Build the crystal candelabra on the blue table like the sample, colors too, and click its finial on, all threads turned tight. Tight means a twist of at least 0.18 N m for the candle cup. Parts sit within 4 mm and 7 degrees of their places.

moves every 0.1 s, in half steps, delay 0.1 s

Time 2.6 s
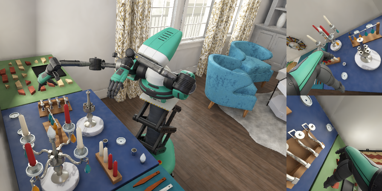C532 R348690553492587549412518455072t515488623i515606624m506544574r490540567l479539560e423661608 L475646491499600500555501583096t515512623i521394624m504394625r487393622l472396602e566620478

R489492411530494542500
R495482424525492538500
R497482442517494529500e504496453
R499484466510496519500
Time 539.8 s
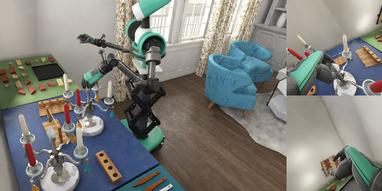C532 R377638674438512423431445547014t515526624i515568626m506543574r490540566l478539559e499670727 L435646496477593527582504558011t513470624i515432625m506454562r490457556l478458551e526654525

L498524499
hold
Lt506465483i506535484
hold
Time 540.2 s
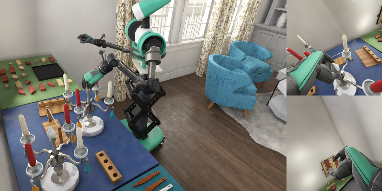C532 R377638674438512423431445547014t515526624i515568626m506543574r490540566l478539559e499670727 L435646496476593527582504558011t514469623i515432625m506454562r490457556l478458551e527655525

hold
L499518497
L499514497
L499510497
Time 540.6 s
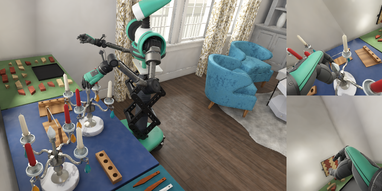C532 R377638674438512423431445547014t515526624i515568626m506543574r490540566l478539559e499670727 L435646496477593527582504557011t515469623i516432625m506454562r490457556l478458551e527655525

L499506497
L498502499
L498500499
hold
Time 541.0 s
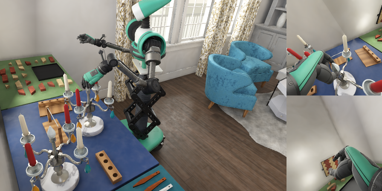C532 R377638674438512423431445547014t515526624i515568626m506543574r490540566l478539559e499670727 L435646496477593528582503557011t514470623i515432625m506454562r490457556l478458551e526654525

L501500498
hold
hold
L501496498
hold
L501494498
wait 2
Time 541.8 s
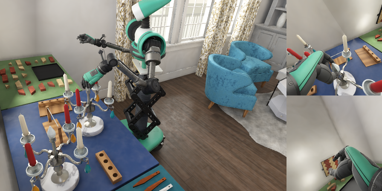C532 R376638674438512423431445547014t515526624i515568626m506543574r490540566l478539559e499670727 L435646496478593528582502557011t514470623i515432625m506454562r490457556l478458551e526654524

L500498500
hold
hold
hold
L500500500
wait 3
Lt503474490i504526491
Lt501492498i501508498
Lt500501500i500499500
Lt500501500i500499500
Lt500501500i500499500
Lt500502500i500498500
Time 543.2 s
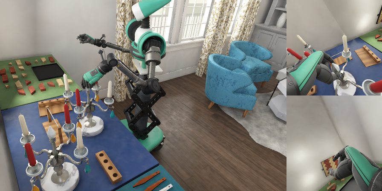C532 R377638674438512423431445547014t515526624i515568626m506543574r490540566l478539559e499670727 L435646496478593528582503558015t513472624i515430625m506454562r490457556l478458551e526654524

Lt501507500i500494500m500501502r500501502l500500501
Lt501509500i500494500m500501506l501502503
Lt501506500i500497500r500502506l501503504
Li500501500m500500506r500501504l500501504
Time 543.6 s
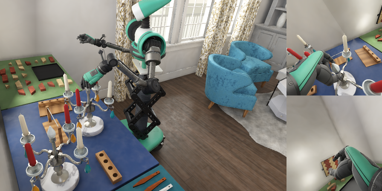C532 R377638674438512423431445547014t515526624i515568626m506543574r490540566l478539559e499670727 L435646496478593528582503558025t514480624i515424625m506456567r490458558l478460553e526654524

L500496500i500502500m500500505l500500503
L503486497i500502500m500501505r500500502
L505476493l501500502
L507474492r500500502
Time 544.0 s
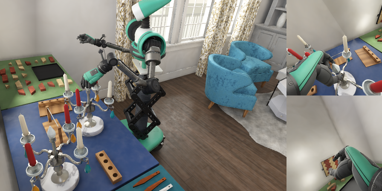C532 R377638674438512423431445547014t515526624i515568626m506543574r490540566l478539559e499670727 L435644496478593528582503558025t515481624i515426625m506456573r490459563l478460557e526654524

L506476494r500500502l500500502
L506476494r500500502
L505476493l501500501
L505476493r500500501
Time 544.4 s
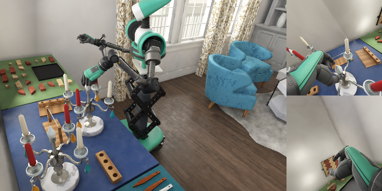C532 R377638674438512423431445547014t515526624i515568626m506543574r490540566l478539559e499670727 L437639495478593528582503558024t515481624i515426625m506457574r490459565l478460559e525651522

L505476493
L506476494
L505474491502500501500
L503464486506500500500
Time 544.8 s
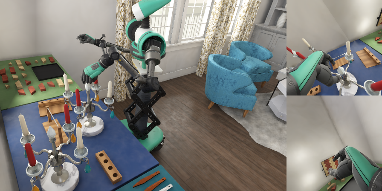C532 R377638674438512423431445547014t515526624i515568626m506543574r490540566l478539559e499670727 L438635493478593528582503557024t515481624i515426625m506457574r490459566l479460559e524648520

L497452480512500502500
L492432469520500505500
L486416461521500505500
L484400456518500504500
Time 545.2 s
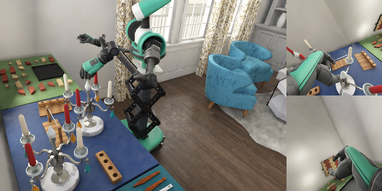C532 R377638674438512423431445547014t515526624i515568626m506543574r490540566l478539559e499670727 L437624489476590537582499557024t515481624i515426625m506457574r490459566l479460559e521642517

L484392456512500502500
L486388455504500501500
L490386456494498500500
L494388456484498498500
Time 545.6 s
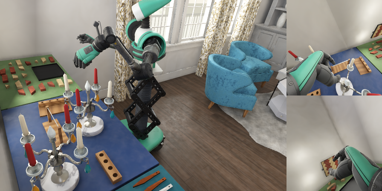C532 R377638674438512423431445547014t515526624i515568626m506543574r490540566l478539559e499670727 L434603480476587543582495556024t515481624i515426625m506457574r490459566l479460559e511623511

L498394459477500498500
L502412465477500498500
L503434473480500497500
L503464484
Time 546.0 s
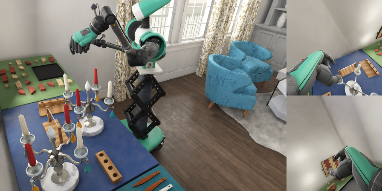C532 R377638674438512423431445547014t515526624i515568626m506543574r490540566l478539559e499670727 L434584472478592532582500557024t515481624i515426625m506457574r490459566l479460559e502603512

hold
hold
hold
hold
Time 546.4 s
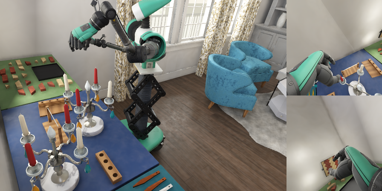C532 R377638674438512423431445547014t515526624i515568626m506543574r490540566l478539559e499670727 L434581471478593528582502557024t515481624i515426625m506457574r490459566l479460559e501599514

L500498500
hold
hold
hold
hold
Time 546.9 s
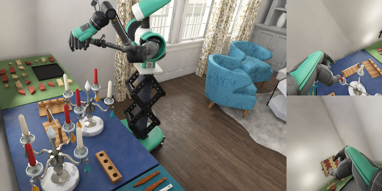C532 R377638674438512423431445547014t515526624i515568626m506543574r490540566l478539559e499670727 L434581471478593528582502557024t515481624i515426625m506457574r490459566l479460559e501599514

hold
hold
hold
hold
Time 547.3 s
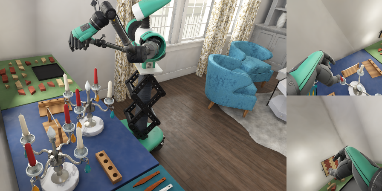C532 R377638674438512423431445547014t515526624i515568626m506543574r490540566l478539559e499670727 L434581471478593528582502557024t515481624i515426625m506457574r490459566l479460559e501599514

hold
hold
hold
hold
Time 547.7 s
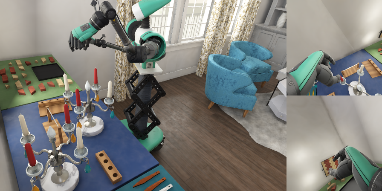C532 R377638674438512423431445547014t515526624i515568626m506543574r490540566l478539559e499670727 L434581471478593528582502557024t515481624i515426625m506457574r490459566l479460559e501599514

done
